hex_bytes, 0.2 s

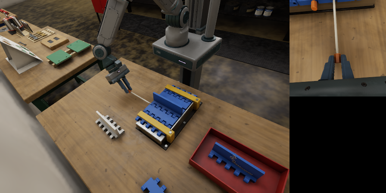R -163 535 555, 39 86 -34, -66 0 -75, 13. Base. Camera 591, -10 73 68, 99 14 0

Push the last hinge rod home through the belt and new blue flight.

8D5803882800800800FEE800800800
